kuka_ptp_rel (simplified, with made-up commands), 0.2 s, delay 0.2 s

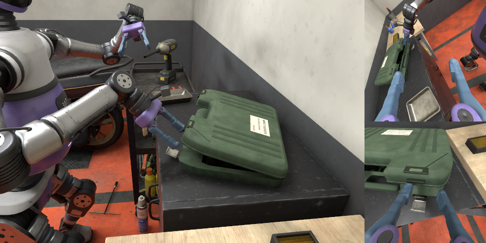R joints 69 62 -66 118 -139 77 83, 569 -331 92, 73 -13 -67, -38 -90 -23, 55. L joints 65 38 -33 109 108 -82 139, 444 95 242, 1 -84 -55, -95 16 -26, 100. Torso joints 200. Camera 499 -980 485, 12 88 -47, 99 -12 2

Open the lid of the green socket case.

R: PTP_REL {A1 -2.90, A2 3.50, A3 0.59, A4 -0.41, A5 -1.03, A6 -11.87, A7 -1.54}
R: GRIP(55.0)
L: PTP_REL {A1 -0.04, A2 0.01, A3 0.01, A4 -0.07, A5 0.02, A6 -0.01, A7 -0.09}
